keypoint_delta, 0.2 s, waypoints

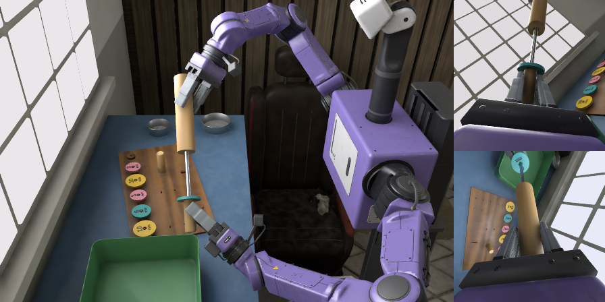R -97 549 997, -50 76 -41, -50 -64 -58, 44. L -78 723 795, -75 -45 49, -4 77 64, 26. Base. Camera 1734, 0 57 82, 100 0 0

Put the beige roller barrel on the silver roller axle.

R504527466495494494505507505 L500500500502479484500518516
